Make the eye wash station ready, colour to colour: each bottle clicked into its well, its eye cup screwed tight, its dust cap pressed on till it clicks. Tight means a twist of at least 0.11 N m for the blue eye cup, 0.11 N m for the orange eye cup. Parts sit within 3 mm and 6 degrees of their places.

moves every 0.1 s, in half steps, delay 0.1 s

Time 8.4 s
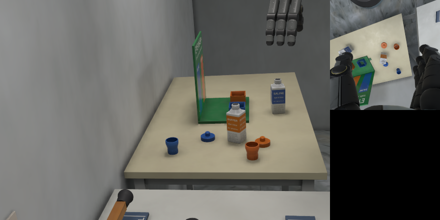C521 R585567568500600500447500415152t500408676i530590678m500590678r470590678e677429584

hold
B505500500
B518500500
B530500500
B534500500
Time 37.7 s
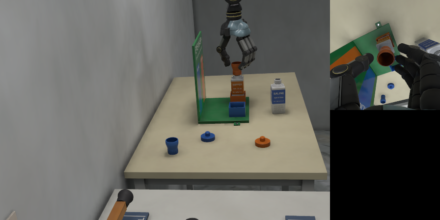C521 R561618678501600500583499444052t500461676i530537678m500536678r470537678e656484663

R500502500t500511500i500489500m500488500r500489500
R500502500500498500500t500511500i500489500m500500499r500489500
Rt500500499i500501500m500497499r500501500
R500504500t500504498i500501499m500493498r500501499
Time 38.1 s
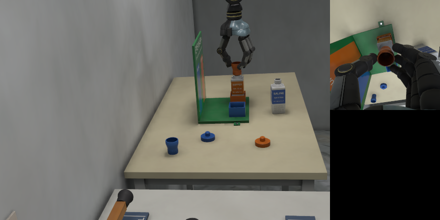C521 R561618678500600500588500453040t500470676i530524678m500533679r470524678e657485664

R502504500500508500500t500509496i500499498m500488497r500499498
R500504500500532500500t500512496i500496498r500496498
R500502502500556500500t500513496i500495499m500488497r500495499
R502502502500576500500e489484482
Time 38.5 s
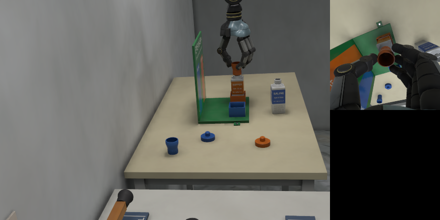C521 R561618678500600500579500439038t500471674i530523676m500533678r470523676e656485663

R504502501500590500500m500486497r500497500
R504502501500594500500
R504502499500594500500t500513497i500499500
R504502499500594500500
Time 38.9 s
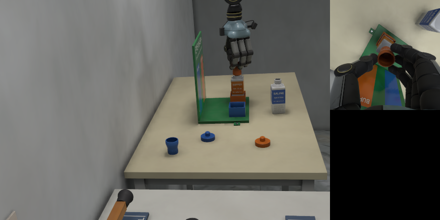C521 R561618678500600500525500403038t500471675i530521676m500532678r470520676e653481658

R506502499500594500500
R506504497500594498500
R505504495500596498500
R505504495500598498500
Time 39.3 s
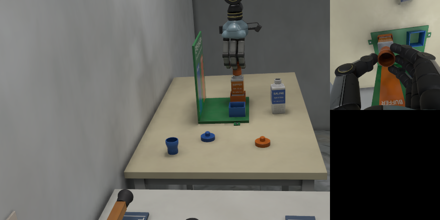C521 R562618678500600500456500410038t500472675i530520676m500533678r470520676e648476651

R503504493500598500500
R503504493500598500500
R503504493500598498500
R501504494500598498500
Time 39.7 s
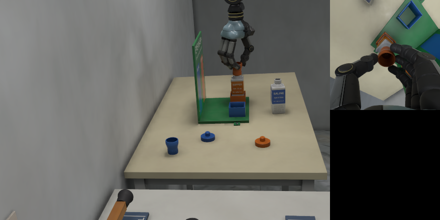C521 R563618678499600500407499463038t500473675i530520676m500533679r470520676e643473643

R501504492500600498500
R499504492500600500500
R497504494500602500500
R497504494500604498500
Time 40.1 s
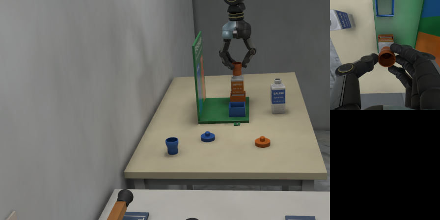C521 R563619677499600500407499536038t500473675i530520676m500534679r470520676e637471634

R495504495500602498500
R495504495500602500500t500511497m500484497
R495504497500602500500
R495504497500600500500t500512497i500498500m500482497r500498500
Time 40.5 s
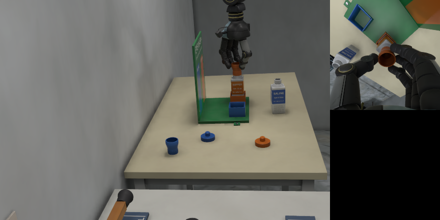C521 R563619677500600500459500591038t500473675i530520676m500534679r470520676e631471625

R496504499500600498500
R496504501500598498500
R496506501500598500500
R496506501500598500500
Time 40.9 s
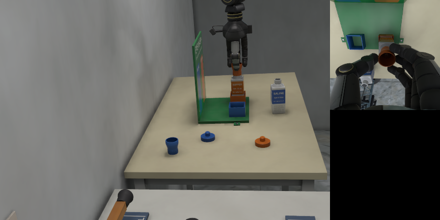C521 R562619677500600500531500595037t500473675i530518676m500534679r470518676e624473616

R496506503500598500500
R498506502500598500500
R498506502500598500500
R499506504500598500500
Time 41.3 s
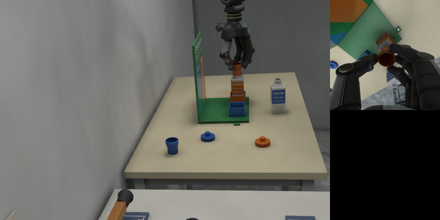C521 R561619677500600500587500549037t500473676i530518676m500534679r470518676e619476608

R501506504500596500500
R503506504500594500500
R503506504498594500500
R503506504498594500500
